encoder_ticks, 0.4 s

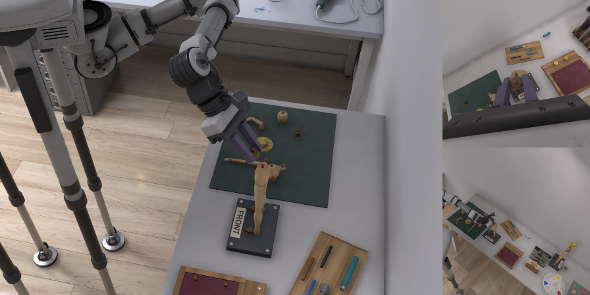R joints -12 107 73 126 105 84 -78, 552 -388 288, 49 -41 -77, -65 -76 0, 25. Torso joints 630. Base. Camera 342 -1086 1098, 14 66 -74, 98 -21 -1
1913,3269,2879,3485,3246,3006,1158,25,630,0,0,2048

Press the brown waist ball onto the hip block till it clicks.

1925,3258,2901,3450,3266,2984,1184,0,630,0,0,2048
